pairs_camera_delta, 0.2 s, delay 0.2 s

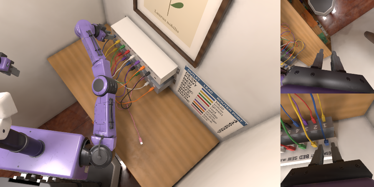R -176 -341 1193, 52 -10 85, -63 -71 31, 27. L -567 -94 907, 1 24 97, -99 -12 4, 27. Base. Camera 1220, 1 -40 -91

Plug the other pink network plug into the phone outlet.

R: position x=-55 y=+24 z=-61 | L: position x=+1 y=+0 z=+0
